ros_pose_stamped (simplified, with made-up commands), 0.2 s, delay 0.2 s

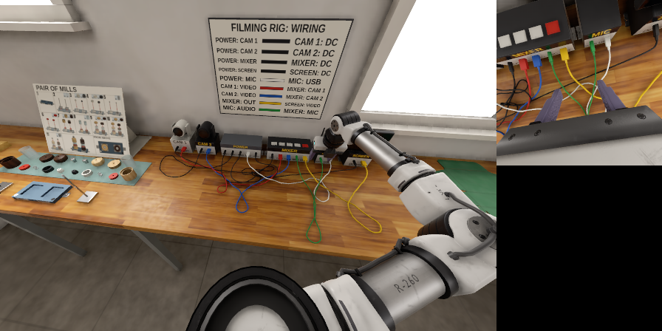R 820 -235 988, 34 0 -94, -1 -100 0, 66. Base. Camera 251 10 1463, 71 8 -70, 12 -99 0
pose: {position: {x: 0.8198, y: -0.2349, z: 0.9877}, orientation: {x: 0.985, y: -0.002, z: 0.175, w: 0.002}}
gripper: {position: 0.0661}
base: {forward: 0.0000, left: 0.0000, turn_left: 0.000}

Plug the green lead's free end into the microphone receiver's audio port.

pose: {position: {x: 0.7721, y: -0.1894, z: 1.0056}, orientation: {x: 0.985, y: -0.002, z: 0.175, w: 0.002}}
base: {forward: 0.0002, left: 0.0000, turn_left: 0.000}
